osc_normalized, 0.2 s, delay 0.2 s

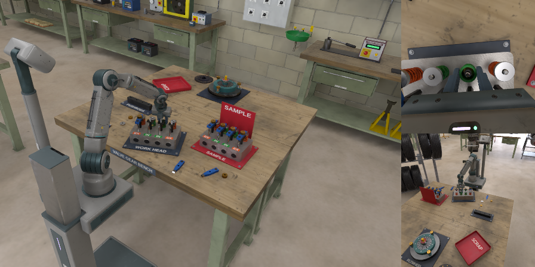R 612 28 1081, 30 13 -94, 40 -92 0, 34. Base. Camera -642 -957 2050, 73 41 -55, 53 -85 6

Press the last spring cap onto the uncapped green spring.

[0.003, -0.004, 0.049, 0.000, 0.000, 0.000, 0.12, 0.000, 0.000, 0.000]
